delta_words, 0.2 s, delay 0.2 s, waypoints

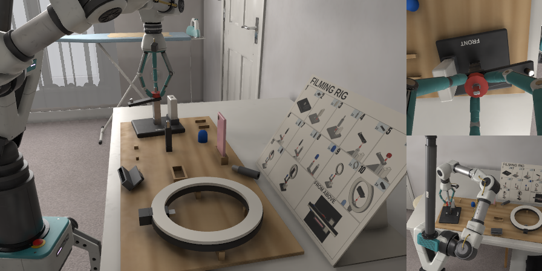R -162 332 1172, 0 100 1, -93 0 36, 30, tips 0 -18 199, 20 12 199, -19 12 199. Base. Camera 476, 0 39 92, 100 0 0

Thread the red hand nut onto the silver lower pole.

R left 2 near 2 cw 60 close 15t500510497i480492493m518492494 B500500500
